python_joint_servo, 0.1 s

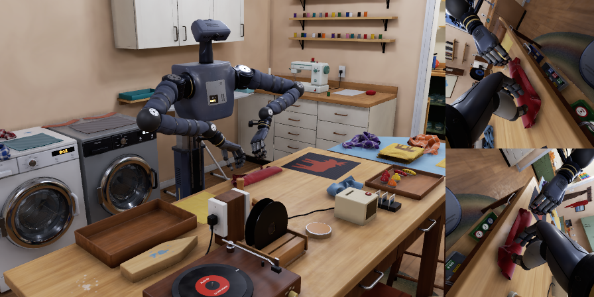R joints 71 56 -113 139 26 -38 6, 326 -85 71, 38 2 -93, -5 100 0, 25, tips 15 27 124, 21 66 125, 4 66 125, -12 67 122, -28 69 109. L joints 60 63 -104 142 23 -41 5, 317 112 71, 37 2 -93, -6 100 0, 24, tips 15 -27 124, 21 -66 125, 4 -66 125, -12 -67 122, -28 -69 109. Torso joints 785. Base. Camera 1618 -1371 734, -70 65 -30, 69 73 -2
right.servo_j([1.242, 0.973, -1.971, 2.419, 0.457, -0.662, 0.103])
right.gripper.move(0.025)
right.move_thumb(0.015, 0.027, 0.124)
right.move_index(0.021, 0.066, 0.125)
right.move_middle(0.004, 0.066, 0.125)
right.move_ring(-0.012, 0.067, 0.122)
right.move_little(-0.028, 0.069, 0.109)
left.servo_j([1.042, 1.103, -1.807, 2.474, 0.406, -0.707, 0.084])
left.gripper.move(0.024)
left.move_thumb(0.015, -0.027, 0.124)
left.move_index(0.021, -0.066, 0.125)
left.move_middle(0.004, -0.066, 0.125)
left.move_ring(-0.012, -0.067, 0.122)
left.move_little(-0.028, -0.069, 0.109)
torso.move(0.785)
base.move(0.000, 0.000, 0.000)

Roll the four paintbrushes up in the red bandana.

right.servo_j([1.243, 0.971, -1.971, 2.415, 0.461, -0.656, 0.103])
right.gripper.move(0.027)
right.move_thumb(0.015, 0.025, 0.124)
right.move_index(0.021, 0.068, 0.125)
right.move_middle(0.004, 0.069, 0.125)
right.move_ring(-0.012, 0.069, 0.122)
right.move_little(-0.028, 0.071, 0.109)
left.servo_j([1.041, 1.103, -1.807, 2.473, 0.404, -0.707, 0.085])
left.gripper.move(0.026)
left.move_thumb(0.015, -0.025, 0.124)
left.move_index(0.021, -0.068, 0.125)
left.move_middle(0.004, -0.068, 0.125)
left.move_ring(-0.012, -0.069, 0.122)
left.move_little(-0.028, -0.071, 0.109)
